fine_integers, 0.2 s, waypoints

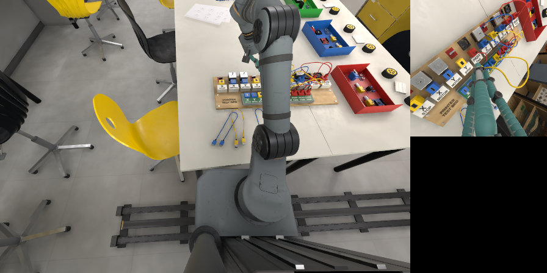R 659 -115 152, 6 -51 -86, 19 -84 52, 18. Base. Head 0 63. Camera 3 169 699, 45 0 -89, 0 -100 0
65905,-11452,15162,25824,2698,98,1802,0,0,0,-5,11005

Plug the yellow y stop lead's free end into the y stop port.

67651,-10482,11892,24838,1221,-260,17,2,-3,0,-10,11005
